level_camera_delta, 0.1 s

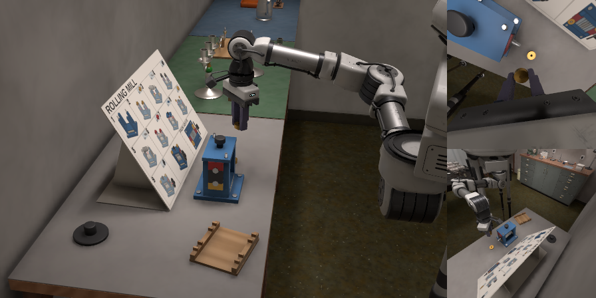R 52 639 1284, 0 100 1, -52 0 85, 28. Base. Camera 788, 1 49 87, 100 -1 0

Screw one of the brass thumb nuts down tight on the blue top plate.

R463480475500491500472 B500500500
